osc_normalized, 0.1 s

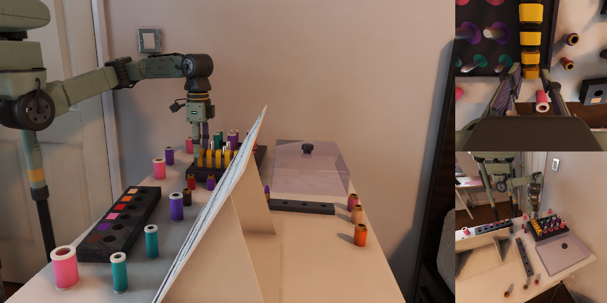R 659 164 90, -1 0 -100, -2 -100 0, 37. Base. Camera 925 -797 377, -18 94 -28, 98 18 -1

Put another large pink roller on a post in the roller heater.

[0.000, 0.000, 0.021, 0.000, 0.000, 0.000, 0.28, 0.000, 0.000, 0.000]
